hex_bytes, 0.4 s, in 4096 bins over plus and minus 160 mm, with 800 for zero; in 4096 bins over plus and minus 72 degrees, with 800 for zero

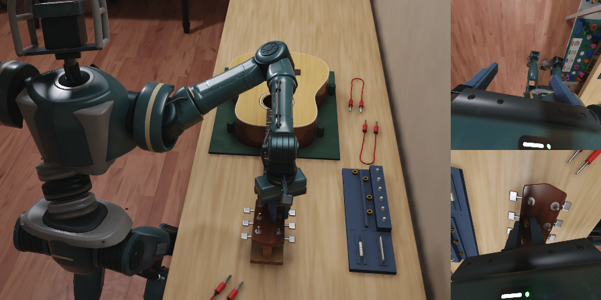R 105 1008 948, 0 100 0, -95 0 -30, 19. L -590 775 1560, 0 100 0, 96 0 -28, 110. Base. Camera 1119, -2 65 76, 100 2 0

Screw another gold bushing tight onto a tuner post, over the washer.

7FF8048027FC80B2AED2D800800800800800800000800800800
